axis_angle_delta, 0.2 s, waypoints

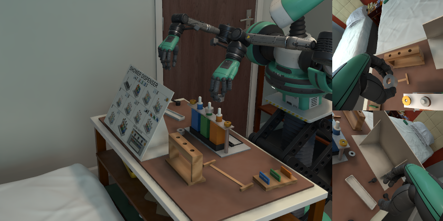R 420 -389 1056, 0 0 -100, 86 50 0, 37, tips 15 21 124, 24 73 125, 6 73 125, -10 40 67, -21 39 60. L 469 78 1076, 0 -1 -100, -91 -41 0, 25, tips 15 -26 124, 24 -65 125, 6 -65 125, -10 -42 56, -22 -42 51. Base. Camera 1270 1227 1627, -42 -82 -40, -89 46 -1

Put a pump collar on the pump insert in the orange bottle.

right position: 0.0 0.0 0.0; rotation: 0.22 0.08 -0.97 0.6; gripper: 3.7; thumb: 0.0 0.0 0.0; index: 0.0 0.0 -0.1; middle: 0.0 -0.1 0.0; ring: 0.0 0.0 0.0; little: 0.0 0.0 0.0
left position: -3.7 -5.2 -4.0; rotation: -0.05 0.02 1.00 3.5; gripper: 1.0; thumb: 0.3 -2.6 -0.9; index: -0.2 1.4 -0.4; middle: 0.0 1.3 -0.6; ring: 0.0 0.0 0.0; little: 0.1 0.1 0.1
base: 0.0 0.0 0.0
